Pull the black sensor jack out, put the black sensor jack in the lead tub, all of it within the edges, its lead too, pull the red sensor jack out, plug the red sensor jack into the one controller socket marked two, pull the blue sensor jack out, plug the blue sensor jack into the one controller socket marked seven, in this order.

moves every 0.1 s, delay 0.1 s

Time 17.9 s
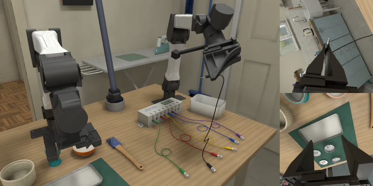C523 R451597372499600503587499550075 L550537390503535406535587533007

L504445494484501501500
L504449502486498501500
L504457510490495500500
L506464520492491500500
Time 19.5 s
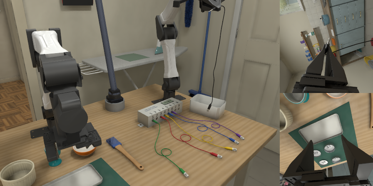C523 R451597372499600503587499550075 L567497456555522420522589540007

L512499555503483500500
L512499548503483500500
L510499541502484500500
L509499534501485500500
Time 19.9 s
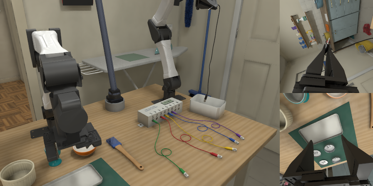C523 R451597372499600503587499550075 L571497472569526432513587547007

L507499528501487499500
L504498522500490499500
L503498515500493500500
L502498510
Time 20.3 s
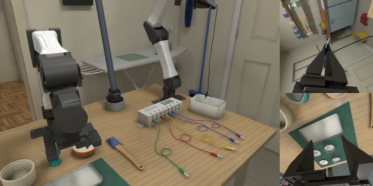C523 R451597372499600503587499550075 L573497481578527443507587549007

hold
hold
hold
hold
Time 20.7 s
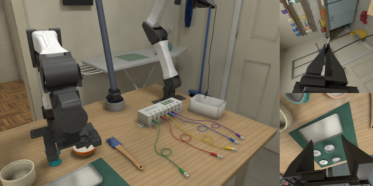C523 R451597372499600503587499550075 L573497482579527444505587549007

hold
hold
hold
hold
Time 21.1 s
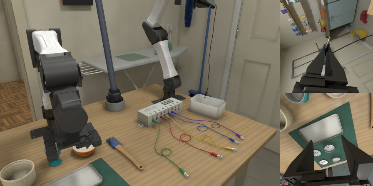C523 R451597372499600503587499550075 L574497482579527445505587549007

hold
hold
hold
L498508502502500501500
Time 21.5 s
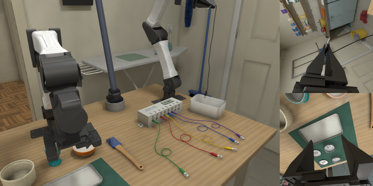C523 R451597372499600503587499550075 L574497482579527445505587549007

L497517503504500503500
L495529504507500506500
L494535505508500508500
L492540505509501509500
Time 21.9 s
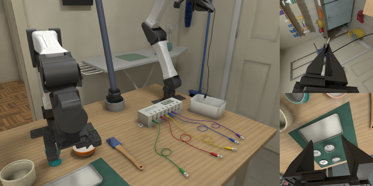C523 R451597372499600503587499550075 L572504483577534446501584555007

L493540505509501510500
L500535500508500508500
L508527494506500506500
L517520488504499504500
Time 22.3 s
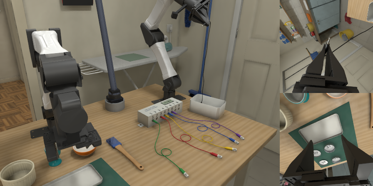C523 R451597372499600503587499550075 L571518484573547451493577563007

L523512485
L526510482501499501500
L527511482501499501500
L525513482501499502500
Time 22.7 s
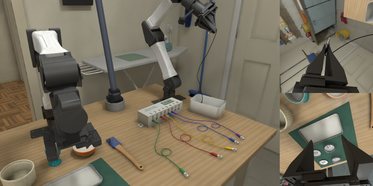C523 R451597372499600503587499550075 L580523479573551454489575565007

L521515486502499502500
L513518491502500503500
L504520498502499503500
L498520502503500503500
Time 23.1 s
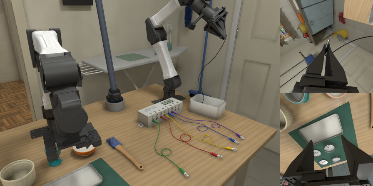C523 R451597372499600503587499550075 L586530475571555456485573567007

L495519504503500503500
L492519504502500504500
L491521505502499504500
L489523506502499504500
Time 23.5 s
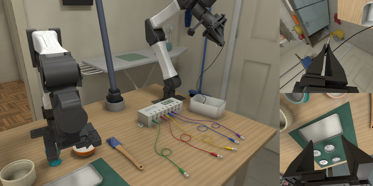C523 R451597372499600503587499550075 L584536476569559458482570569007

L488524506503499504500
L488525506503499505500
L488525506503499505500
L489523506503498505500
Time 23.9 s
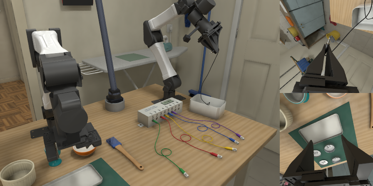C523 R451597372499600503587499550075 L579546479566565461477566572007

L490519505503499504500
L494512503
L497507502
hold
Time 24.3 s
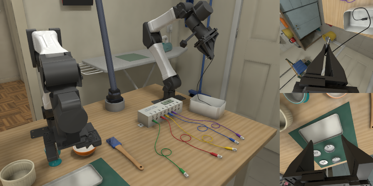C523 R451597372499600503587499550075 L577550480564567463475564573007

hold
hold
hold
hold
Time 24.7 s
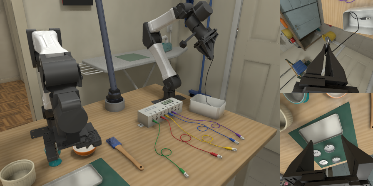C523 R451597372499600503587499550075 L577551480564567463475564573007

hold
hold
hold
hold
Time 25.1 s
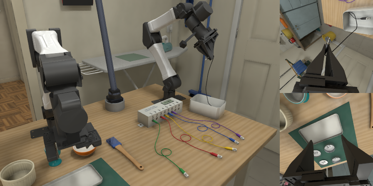C523 R451597372499600503587499550075 L577551480564567463475564573007

hold
hold
hold
hold
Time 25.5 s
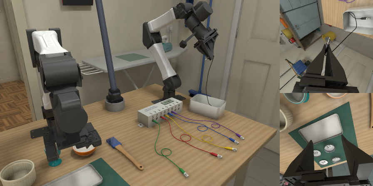C523 R451597372499600503587499550075 L577551480564567463475564573007

hold
hold
L502508496502500502500
L506514491503501503500
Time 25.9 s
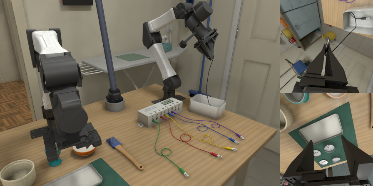C523 R451597372499600503587499550075 L577552479563568464474563573007

L510519485503502504500
L514523481504503505500
L515525479505504506500
L515528479506505506500
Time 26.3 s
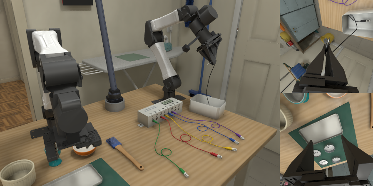C523 R451597372499600503587499550075 L581558474559573465473559576007

L512530484507505506500
L508533489508505507500
L504535493509506508500
L501538497511507509500
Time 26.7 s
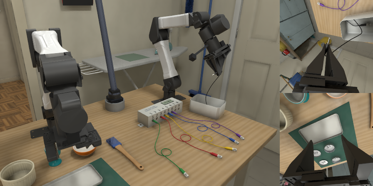C523 R451597372499600503587499550075 L585569468550581469474549583007

L499538502512507508500
L498538504511506508500
L496538507511507507500
L496537508511509506500
